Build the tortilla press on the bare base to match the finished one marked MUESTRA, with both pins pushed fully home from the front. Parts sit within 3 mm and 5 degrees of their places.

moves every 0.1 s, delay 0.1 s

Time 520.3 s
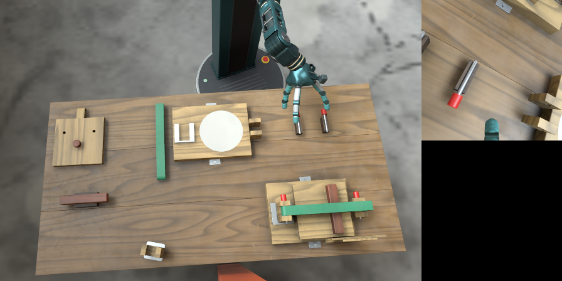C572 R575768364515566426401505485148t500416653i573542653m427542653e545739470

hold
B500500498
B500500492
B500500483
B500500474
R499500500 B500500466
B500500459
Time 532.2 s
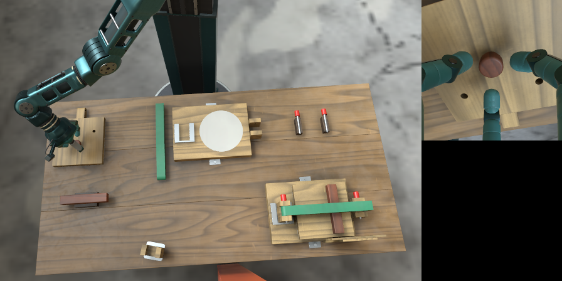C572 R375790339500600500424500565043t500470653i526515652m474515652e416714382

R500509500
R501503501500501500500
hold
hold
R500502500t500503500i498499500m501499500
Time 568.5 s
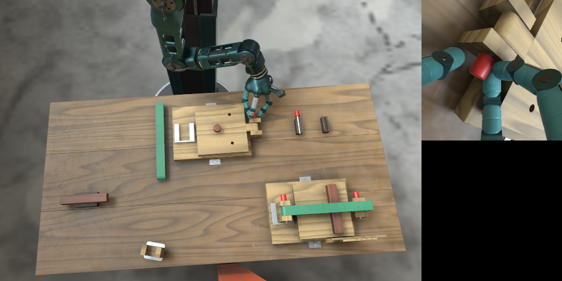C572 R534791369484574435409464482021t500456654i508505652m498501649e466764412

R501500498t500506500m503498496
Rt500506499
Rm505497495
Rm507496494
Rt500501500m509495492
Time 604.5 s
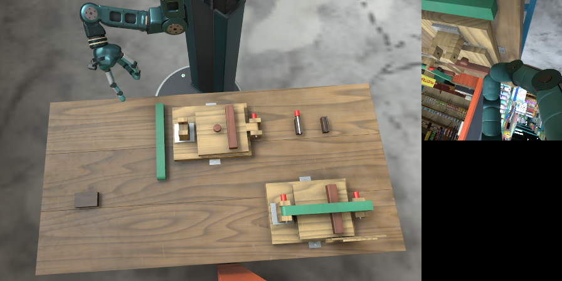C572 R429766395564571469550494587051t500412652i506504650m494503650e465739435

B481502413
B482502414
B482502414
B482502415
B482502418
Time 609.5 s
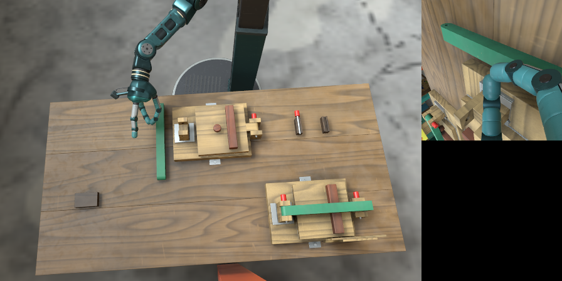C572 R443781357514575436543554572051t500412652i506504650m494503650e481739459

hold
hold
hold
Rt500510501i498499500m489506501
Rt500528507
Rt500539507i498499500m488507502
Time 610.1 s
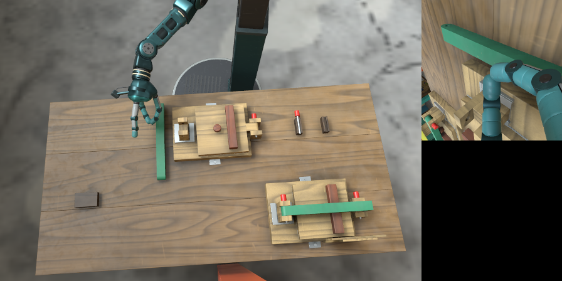C572 R443781357514575435543554572050t500419653i506503650m490506650e482739460

R500500500t500538502m486508502
Rt500536498m486508502
Rt500531496m485508501
Rt500525496m485509500
Rt500519496m487508500
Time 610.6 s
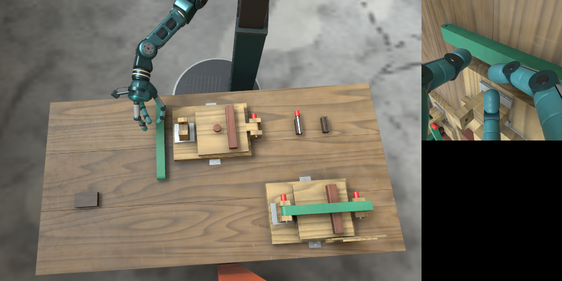C572 R443781357514575435543554572026t500477656i504503650m469518653e482739460

hold
hold
R502506491500500499500
R504512481
R505518473
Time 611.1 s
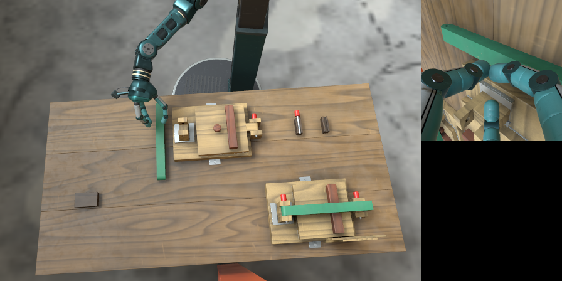C572 R443783355514575435544554572026t500490653i505503650m459524653e480738457

R505521472500501500500
R503524480
R501525490
R500521497500500500500
R500515500
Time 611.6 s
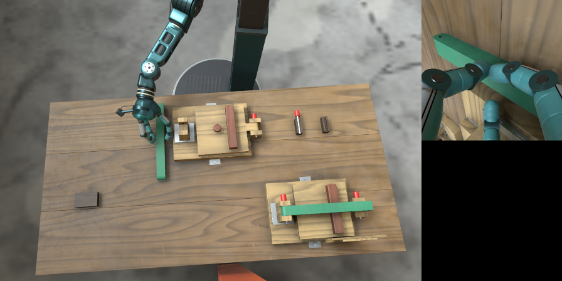C572 R445794345514575436544553572026t500490653i505503650m459524653e475737448

R501508501
R502503501
hold
hold
Rm499501499
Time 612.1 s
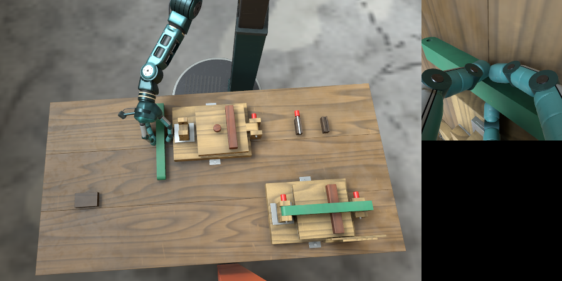C572 R446797345514575435544554572025t500490653i505503650m459524653e475737447

Rm498501499
hold
Rm496502500
Rm513493501
Rm513493502
hold
Rm507496500
Ri497499499
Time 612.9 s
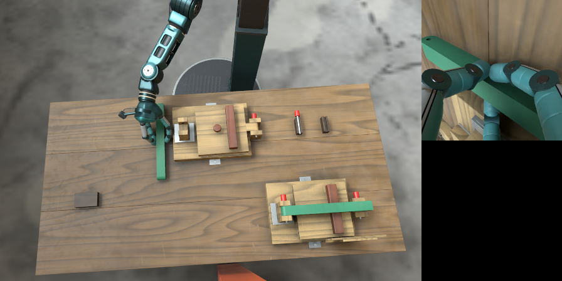C572 R446797345514575435544554572020t500490653i505503650m466520655e475737448

Ri496498498
Ri495497498
Ri494497497
Ri494496496
Ri493496496
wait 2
R500489500
R500477499
R500466499
R501459500
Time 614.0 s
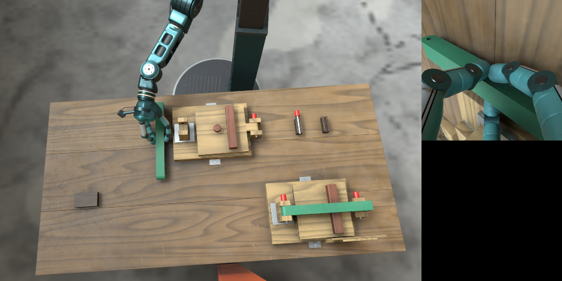C572 R446791345514575436544554572020t500490653i504502650m465520655e477738450

R500452501
R500449501
R499458501
R500471500
R500484499
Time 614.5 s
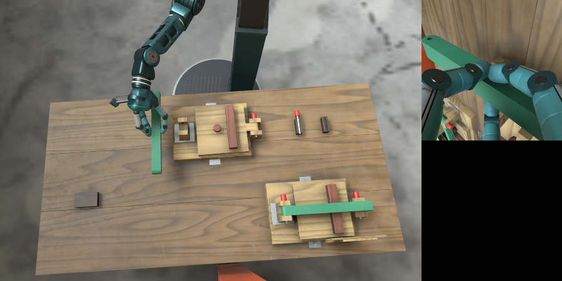C572 R446769345514575436544554572020t500490653i504502650m465520655e478738452

hold
hold
hold
B497500502
B488500507
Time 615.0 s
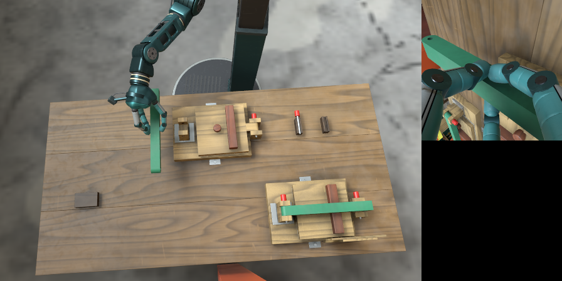C572 R446766345514575435544554572020t500490653i504502650m465520655e478738452

B475500515
R503499500 B461499523
B450499530
B442498533
R504499500 B437498536
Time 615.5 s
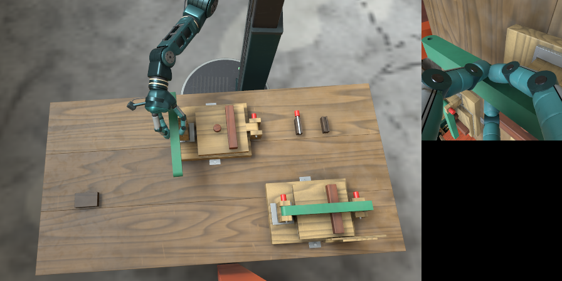C572 R471766340519575437539553575020t500490653i504502650m465520655e500738449

B435498537
B436498537
B440498535
B446498531
B456499524
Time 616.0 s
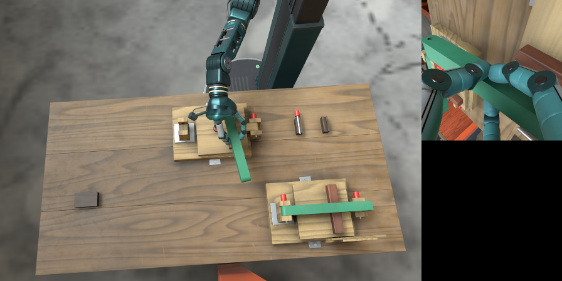C572 R521766337527575440529554579020t500490653i504502650m465520655e534738449

B467499517
R495500501500500499500 B480499510
hold
hold
hold
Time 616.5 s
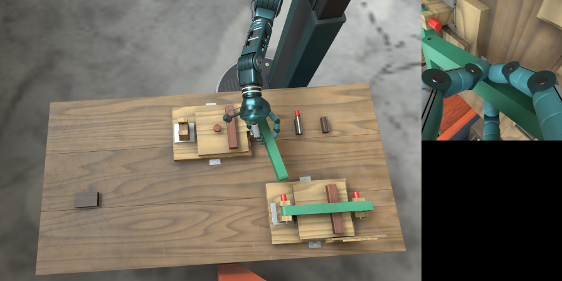C572 R539766338529575441525554581020t500490653i504502650m465520655e543738449

hold
hold
hold
hold
hold
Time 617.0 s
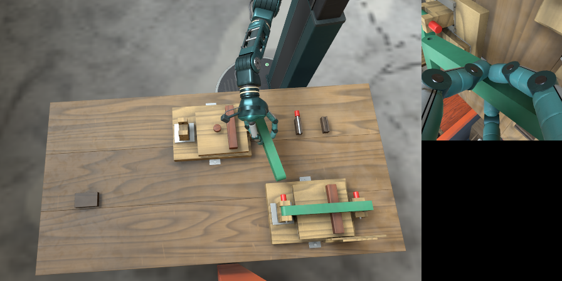C572 R539766338530575441525553581020t500490653i504502650m465520655e543738449

hold
hold
R497497496500496506500 B500500500
R493494491501491513500
R489492487501486522500
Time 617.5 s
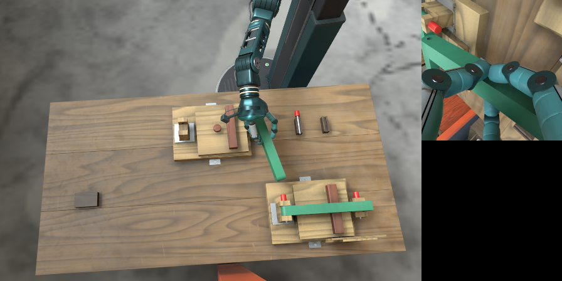C572 R538766337529576442522554581020t500490653i504502650m465520655e543738448

R487493485501483528500
R487494486501482532500
R489494489502483534500
R492495492502483534500
R493496494502483534500
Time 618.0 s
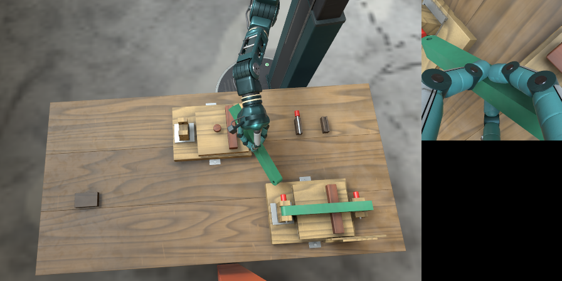C572 R530763330499585448465548580020t500490653i504502650m465520655e541735436

R493497495503482534500
R493498496503483534500
R493498496504483534500
R493499497504483534500
R494499497505482534500
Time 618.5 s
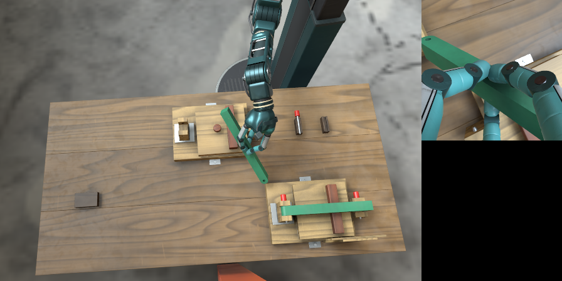C572 R526762327467578446426514566020t500490653i504502650m465520655e542734434

R495500499507482533500
R494500499508481532500
R494500499509481532500
R493501499510481532500
R494501500511481532500
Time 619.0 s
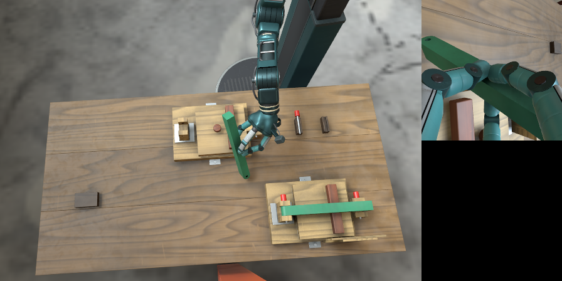C572 R522761326444554437418453532020t500490653i504502650m465520655e544734433

R494501501512481531500
R495501501513481530500
R495501501514481529500
R494502501516481529500
R493503502518481529500
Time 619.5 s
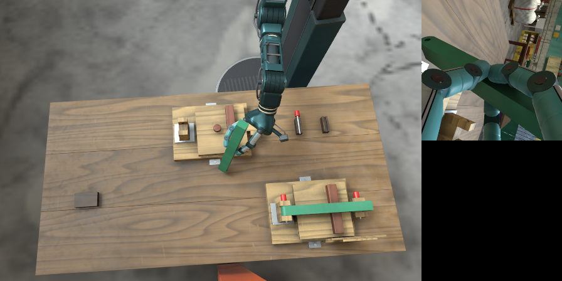C572 R519762326443537427452412493020t500490653i504502650m465520655e546734432

R494502503519481528500
R495502503521482527500
R495502503522483526500
R495503504523483525500
R495504505524483524500
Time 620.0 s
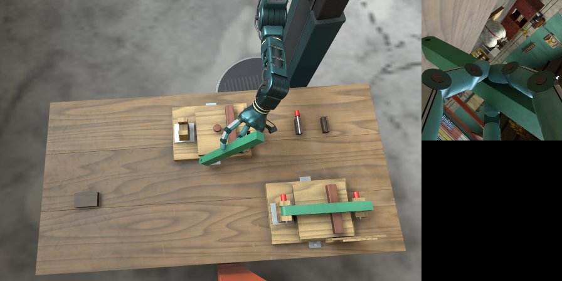C572 R516763327451537421508412453020t500490653i504502650m465520655e546733429

R494502506525484523500
R495502507527484522500
R496501508528485522500
R496501509529486521500
R496501510530487520500
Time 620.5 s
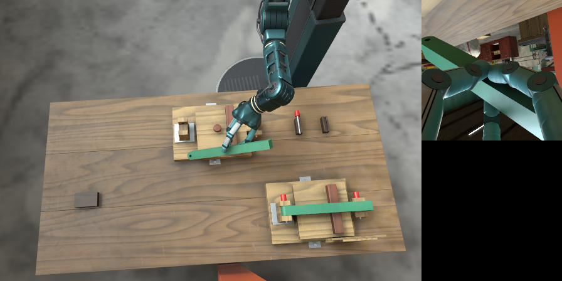C572 R513765331454554429556455430020t500490653i504502650m465520655e548731425

R496500511531488518500
R496499514532489518500
R496498516533489517500
R496498520534491516500
R496497524534493515500
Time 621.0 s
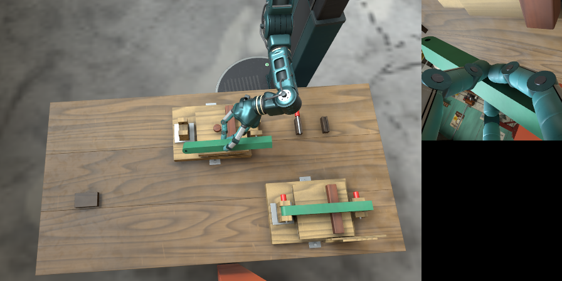C572 R510765338446571455576518437020t500490653i504502650m465520655e550728418

R495498532534496513500
R493500538533498510500
R494504536526501505500
R496506528517502502500
R498504515508502500500
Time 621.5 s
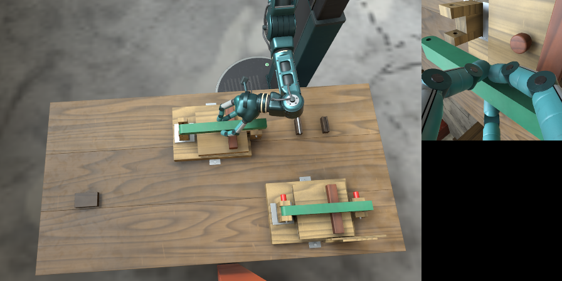C572 R507766356434575493571559462020t500490653i504502650m465520655e551728419

R499501505503501500500
hold
hold
R500504500499500500500
R500507500498499500500
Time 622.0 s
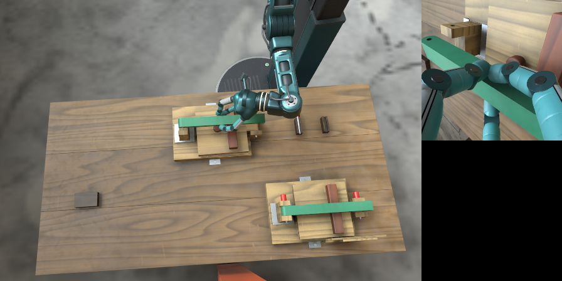C572 R507767358434575497571561464020t500490653i504502650m465520655e551728419

R500508499
R500507498499500500500
R500507497499500500500
R500507498497500500500
R500508501493500500500
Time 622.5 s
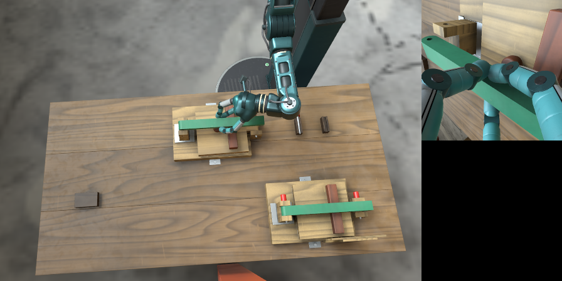C572 R506771357434575495571560464020t500490653i504502650m465520655e551728419

R500508503490500499500
R500509504489500499500
R500511504491500499500
R500511503494500500500
R500510501
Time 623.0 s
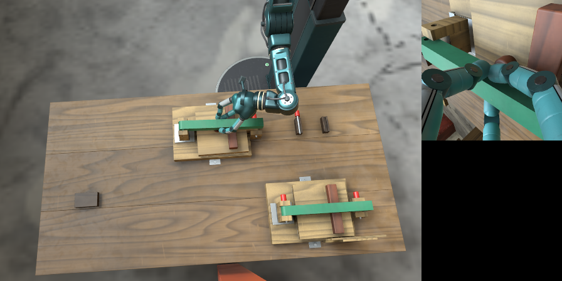C572 R506776359435574483572553454020t500490653i504502650m465520655e550731425

R500506500
hold
hold
R501501500
R501501500499499500500
hold
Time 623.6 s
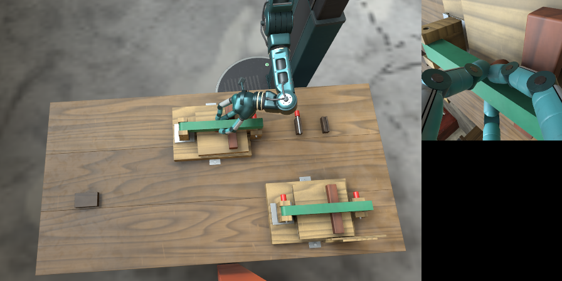C572 R506778359435574482571552454020t500489653i503502650m465520655e550731425

hold
Rt500495499i511506503m492505500
Ri512507503m486508500
Ri512507502m482511499
Ri514508503m494504499
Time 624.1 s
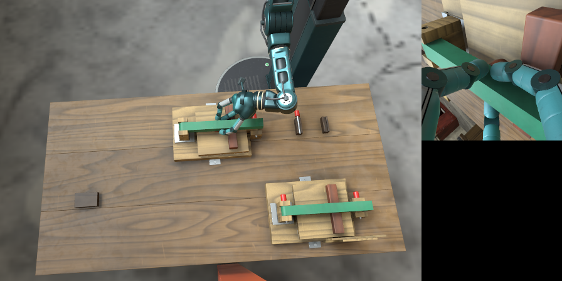C572 R507778358435573481572552454030t500486653i508505651m459524655e550731425

Ri516509504m503498500
Ri519511506m507496500
Ri518511506m506497500
Ri515509506
Ri512507505
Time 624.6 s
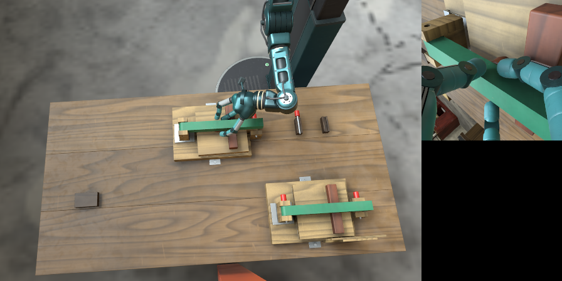C572 R506777358435573481572552454038t500484652i514508653m457525654e550731425

Ri509505505
Ri507504504
Ri506503504
R500504502501500501500i505503502
R500504504i505503501
R499501506501501501500i505503499
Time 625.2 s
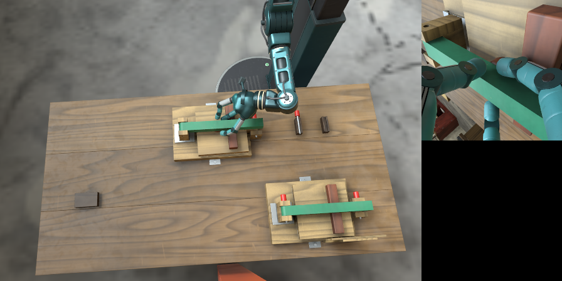C572 R507778359435573481572553454036t500484652i512507654m457525654e550731425

R499491505i506504499
R499480503i508504499
R500475501i502501499
R500479500i498499500m500500499
R500488500i496498500
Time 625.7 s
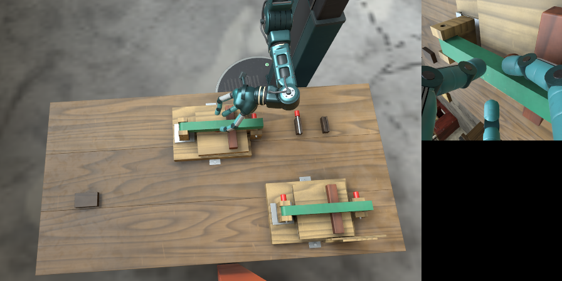C572 R507769360434573482571553454040t500484652i517510652m458525654e550732427

hold
Rm499501499
hold
R502500500499500499500t500488500i509505500m517490499
R510501504495499496500t500484500i513507500m516491499
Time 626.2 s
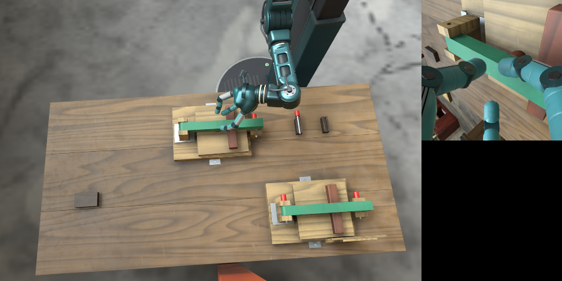C572 R507768360434573482571553454039t500482653i516509652m460523653e550732428

R521503510489498491500
R534505516482498485500
R544507518477497479500
R548507515475497475500
R548507510475498473500
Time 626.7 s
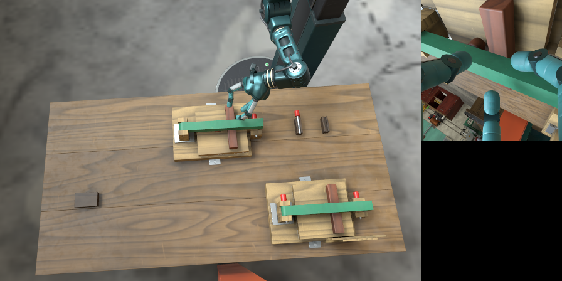C572 R526771366459579455584512447046t500468653i527516652m472516652e549738447

R546508504476500471500
R544509499478502470500
R540509496481506469500
R537509496483510468500
R532509496486514467500
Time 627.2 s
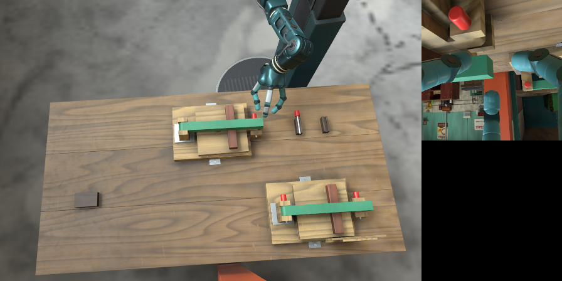C572 R547775366492570429572455447046t500468653i527516652m473516652e547739459

R527510497489516467500
R523510498492518468500
R520509500494519468500
R518508501497521469500
R516507503498522469500
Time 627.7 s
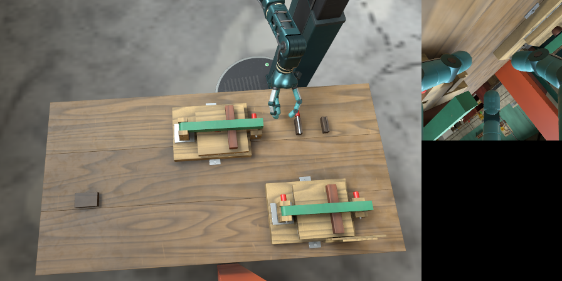C572 R561779366504558419510419442046t500468653i527516652m473516652e545738466

R514506504500522470500
R512505506501522470500
R511504508503522471500
R510504509504523471500
R510504510505523472500
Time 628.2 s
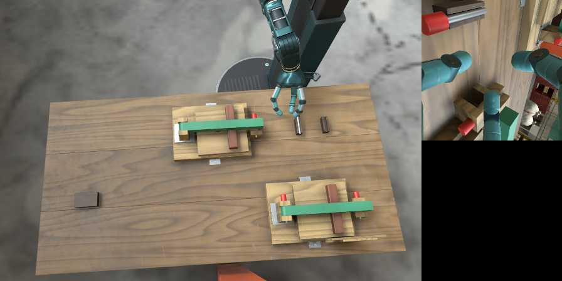C572 R568782369501560420445434450046t500468653i527516652m473516652e544738471

R509504511506523472500
R508503512508523473500
R507503513509523473500
R507503513510522474500
R506504512510521476500
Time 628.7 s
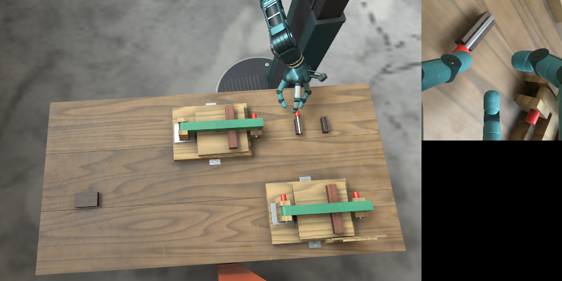C572 R572784376501572430406478476046t500468653i527516652m473516652e544737477

R505502509507516481500
R503502507505511487500
R502501504502505493500
hold
R500500500500500500500
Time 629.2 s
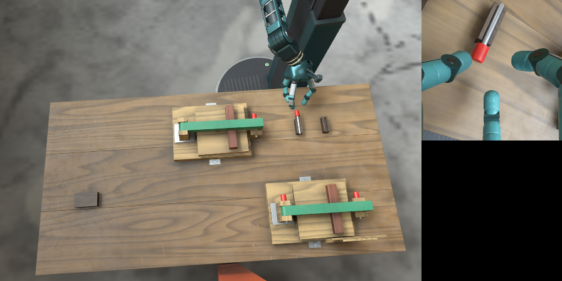C572 R574785379505577436400500492046t500468653i527516652m473516652e543736480

hold
hold
Rt500493500i491495500m509495500
Ri488493500m511493500
Ri488493500m512493500
Ri487492498m513492498
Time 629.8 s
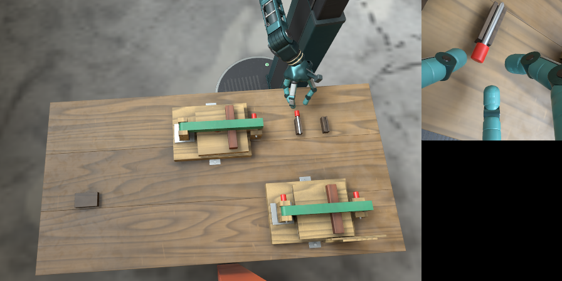C572 R573785379505577436400499492036t500462653i517510652m482510652e543736480

Ri486492495m514492496
Ri487492495m514492495
hold
hold
hold
R499507495
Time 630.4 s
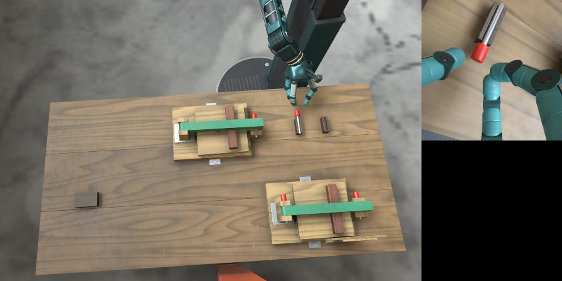C572 R573785379505577436400499492019t500462653i506504650m494504650e543736480

R499514490
R499519487
R500520488
R499517491
R499512494
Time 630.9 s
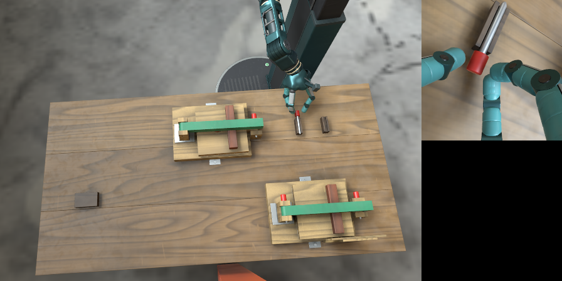C572 R573794374505577436400499492019t500462653i506504650m494504650e545738474

R501506497
R502502500
R502500501
hold
hold
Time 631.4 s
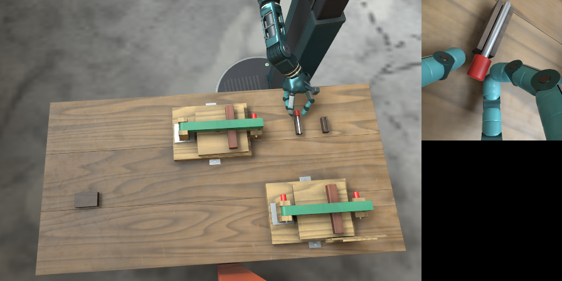C572 R574795373505577436400499492019t500462653i506504650m494504650e545738473

hold
Rt500518501
hold
Rt500519499
R499500499499500500500t500523496
Rt500525493
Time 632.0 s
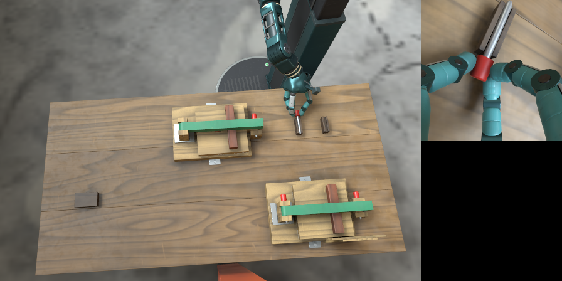C572 R575795373505577436400499491010t500475656i506504650m493504651e545738473

Rt500527491m508495495
Rt500527489m513492491
Ri491495494m517490487
Ri487492490m518489486
hold
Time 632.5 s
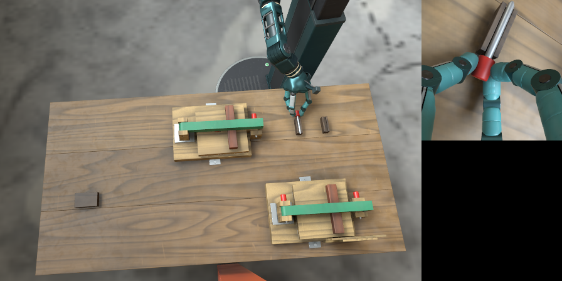C572 R575795373506576436400500491009t500476657i506504650m494503650e545738473

Ri492495495m518490486
R497500499
R497498499
R496489499
R493477499
